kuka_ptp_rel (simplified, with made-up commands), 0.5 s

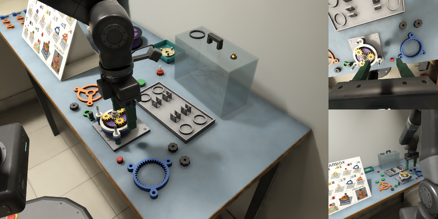R joints 0 25 102 0 53 -15, 453 -63 116, 0 1 -100, 26 -97 -1, 68. Torso joints 458. Base. Camera 407 -542 567, 22 70 -68, 95 -31 -1

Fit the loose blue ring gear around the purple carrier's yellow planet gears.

PTP_REL {A1 12.16, A2 9.27, A3 -6.55, A4 -0.26, A5 -2.88, A6 -16.61}
GRIP(102.3)
